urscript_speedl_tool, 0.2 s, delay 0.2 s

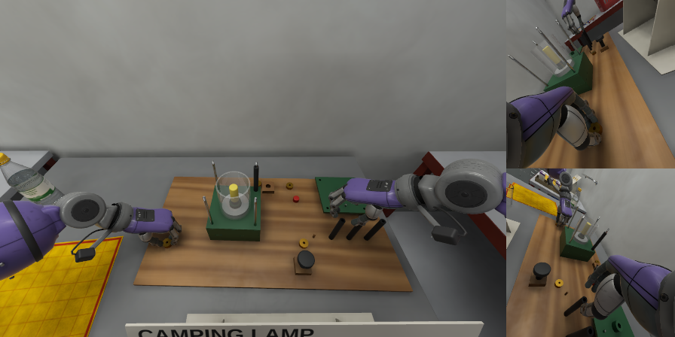R 223 426 241, -5 100 3, -82 -6 57, 30, tips 15 24 125, 24 69 126, 6 69 125, -10 40 66. L -235 534 228, 0 100 0, -94 0 -34, 15, tips 17 -27 125, 24 -59 126, 7 -55 126, -10 -43 56. Base. Head 0 47. Camera 1290, 0 73 68, 100 0 0

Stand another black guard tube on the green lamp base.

speedl(in_tool([0.003, -0.003, 0.045, 0.00, 0.00, 0.00]), a=5) # right
rq_move(228) # right
set_thumb([0.000, -0.002, 0.001]) # right
set_index([0.001, 0.000, 0.001]) # right
set_middle([0.000, 0.013, 0.001]) # right
set_ring([0.000, 0.000, 0.000]) # right
speedl(in_tool([0.000, 0.000, 0.000, 0.00, 0.00, 0.00]), a=5) # left
rq_move(254) # left
set_thumb([0.000, 0.000, 0.000]) # left
set_index([0.000, 0.000, 0.000]) # left
set_middle([0.000, 0.000, 0.000]) # left
set_ring([0.000, 0.000, 0.000]) # left
set_base([0.000, 0.000, 0.00])
set_head([0.00, 0.00])
